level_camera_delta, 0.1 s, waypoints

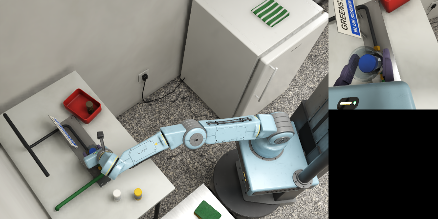R -204 1474 628, -42 63 65, 84 0 54, 53. Base. Camera 1583, 4 87 49, 100 -5 0

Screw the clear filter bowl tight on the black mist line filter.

R499499500502500499491 B500500500
